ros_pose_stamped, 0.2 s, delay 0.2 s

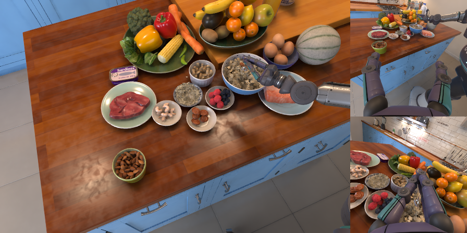R 322 -500 184, 95 -29 -9, -22 -87 45, 0, tips 0 11 96, 8 17 104, -8 17 104. L 308 108 244, 13 -95 -30, -99 -15 5, 83, tips 0 50 96, 8 -49 97, -8 -49 97. Camera 299 4 721, 23 -44 -87, -92 -39 -4
right_pose: {position: {x: 0.3218, y: -0.4999, z: 0.1841}, orientation: {x: 0.736, y: 0.064, z: 0.626, w: 0.251}}
right_gripper: {position: 0.0000}
right_thumb: {thumb_x: 0.0000, thumb_y: 0.0110, thumb_z: 0.0962}
right_index: {index_x: 0.0076, index_y: 0.0172, index_z: 0.1039}
right_middle: {middle_x: -0.0076, middle_y: 0.0167, middle_z: 0.1040}
left_pose: {position: {x: 0.3082, y: 0.1081, z: 0.2438}, orientation: {x: 0.620, y: -0.515, z: 0.436, w: 0.401}}
left_gripper: {position: 0.0832}
left_thumb: {thumb_x: 0.0000, thumb_y: 0.0500, thumb_z: 0.0960}
left_index: {index_x: 0.0076, index_y: -0.0494, index_z: 0.0967}
left_middle: {middle_x: -0.0076, middle_y: -0.0494, middle_z: 0.0967}

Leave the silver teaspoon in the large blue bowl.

right_pose: {position: {x: 0.3219, y: -0.5000, z: 0.1764}, orientation: {x: 0.734, y: 0.114, z: 0.605, w: 0.287}}
right_thumb: {thumb_x: 0.0010, thumb_y: 0.0420, thumb_z: 0.0622}
right_index: {index_x: 0.0066, index_y: -0.0213, index_z: 0.0880}
right_middle: {middle_x: -0.0086, middle_y: -0.0217, middle_z: 0.0880}
